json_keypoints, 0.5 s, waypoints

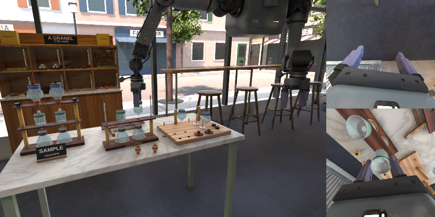R 73 -745 946, 0 0 -100, -96 27 0, 50. L 389 -50 967, 0 0 -100, 0 100 0, 94. Base. Camera 1110 -818 1181, -95 20 -25, 21 98 -2
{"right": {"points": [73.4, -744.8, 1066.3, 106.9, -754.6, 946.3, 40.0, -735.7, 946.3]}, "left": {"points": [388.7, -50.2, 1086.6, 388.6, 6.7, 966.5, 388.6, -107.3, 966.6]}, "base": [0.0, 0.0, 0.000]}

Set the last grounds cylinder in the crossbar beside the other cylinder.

{"right": {"points": [65.3, -747.6, 1048.0, 94.9, -756.5, 928.1, 35.7, -739.3, 928.0]}, "left": {"points": [388.9, -50.0, 1086.7, 388.9, 7.0, 966.7, 388.9, -107.0, 966.7]}, "base": [0.2, 0.0, 0.000]}
